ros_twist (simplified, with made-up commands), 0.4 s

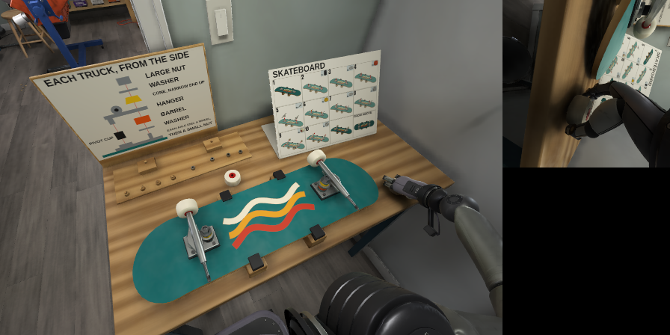R 284 -635 19, 36 -61 -71, 86 50 0, 57, tips 13 5 104, 20 74 105, 5 75 105, -8 34 55. Base. Head -25 52. Camera 117 -35 635, 56 -26 -79, -42 -91 0

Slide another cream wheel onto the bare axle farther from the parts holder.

twist: {linear: {x: 0.000, y: 0.000, z: 0.000}, angular: {x: 0.00, y: 0.00, z: 0.00}}
gripper: {position: 0.036}
thumb: {thumb_x: 0.000, thumb_y: 0.026, thumb_z: -0.001}
index: {index_x: 0.000, index_y: -0.014, index_z: 0.000}
middle: {middle_x: 0.000, middle_y: -0.014, middle_z: -0.001}
ring: {ring_x: 0.000, ring_y: 0.000, ring_z: -0.004}
cmd_vel: {linear: {x: 0.000, y: 0.000}, angular: {z: 0.000}}
head: {pan: 0.00, tilt: 0.00}
